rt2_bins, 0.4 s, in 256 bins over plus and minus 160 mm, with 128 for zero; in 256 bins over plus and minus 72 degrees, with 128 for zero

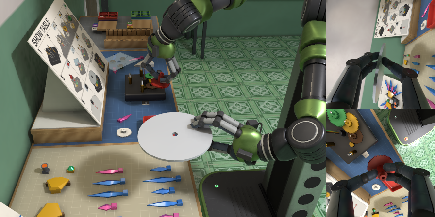R 441 -1 111, 0 -1 -100, -86 50 -1, 8, tips 0 -13 129, 12 13 130, -12 12 130. L 384 336 177, 88 -45 17, 15 -8 -98, 0, tips 0 9 144, 12 -7 146, -12 -6 146. Base. Camera 528 928 625, -9 -83 -56, -100 9 2

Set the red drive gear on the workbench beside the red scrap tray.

0 126 132 79 128 128 128 255 128 128 128 128 128 128 128 128 128 128 128 128 128 128 128 255 128 128 128 128 128 128 128 128 128 128 128 128
